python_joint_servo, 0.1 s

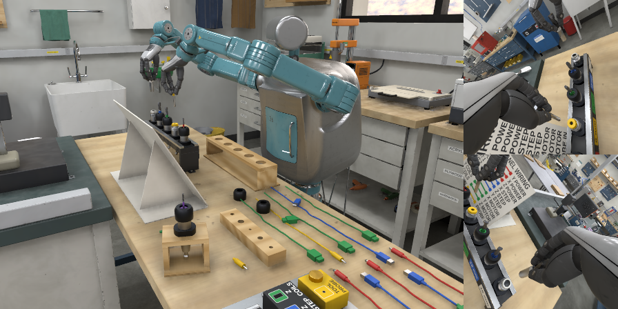R joints 120 74 -73 85 100 -89 -10, 505 -443 294, 0 0 -100, 91 42 0, 7, tips 15 34 124, 23 54 125, 7 58 126. L joints 127 -10 -88 61 99 -66 26, 504 -185 276, -1 0 -100, -64 77 0, 0, tips 15 -40 124, 24 -51 125, 7 -55 125. Torso joints 235. Base. Camera 1003 1122 521, -47 -82 -34, -87 50 0
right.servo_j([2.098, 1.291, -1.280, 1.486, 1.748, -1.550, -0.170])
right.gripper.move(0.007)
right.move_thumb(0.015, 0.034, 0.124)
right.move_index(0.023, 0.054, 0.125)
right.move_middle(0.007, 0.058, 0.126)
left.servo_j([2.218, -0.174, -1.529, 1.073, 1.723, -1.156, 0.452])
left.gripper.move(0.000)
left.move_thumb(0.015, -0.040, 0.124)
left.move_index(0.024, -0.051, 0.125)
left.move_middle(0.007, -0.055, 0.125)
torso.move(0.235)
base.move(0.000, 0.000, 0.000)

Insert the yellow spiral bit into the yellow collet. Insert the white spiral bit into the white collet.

right.servo_j([2.082, 1.304, -1.283, 1.501, 1.749, -1.532, -0.172])
right.gripper.move(0.000)
right.move_thumb(0.015, 0.044, 0.121)
right.move_index(0.023, 0.052, 0.124)
right.move_middle(0.006, 0.051, 0.122)
left.servo_j([2.210, -0.173, -1.535, 1.083, 1.715, -1.147, 0.461])
left.move_thumb(0.016, -0.044, 0.123)
left.move_index(0.023, -0.049, 0.125)
left.move_middle(0.006, -0.053, 0.125)
